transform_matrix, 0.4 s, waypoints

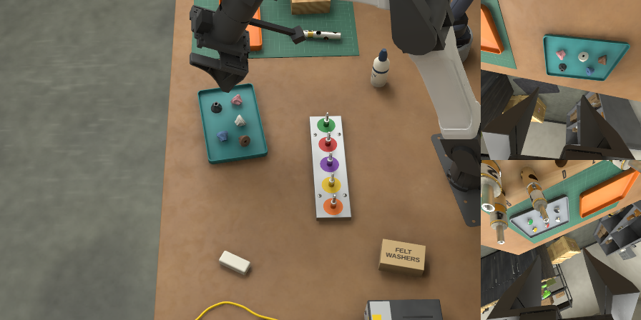R 303 -309 932, 70 3 -71, 20 95 24, 75. L 448 65 911, 43 -6 -90, 14 99 0, 75. Camera 545 932 1901, -7 -56 -83, -98 18 -3
right matrix: -0.682 0.203 0.703 0.303 0.315 0.949 0.031 -0.309 -0.661 0.242 -0.711 0.932; gripper: 0.075
left matrix: -0.892 0.140 0.431 0.448 0.127 0.990 -0.059 0.065 -0.435 0.002 -0.901 0.911; gripper: 0.075

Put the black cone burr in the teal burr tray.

right matrix: -0.682 0.203 0.703 0.303 0.315 0.949 0.031 -0.309 -0.660 0.242 -0.711 0.932
left matrix: -0.892 0.139 0.431 0.441 0.126 0.990 -0.058 0.066 -0.435 0.003 -0.901 0.923
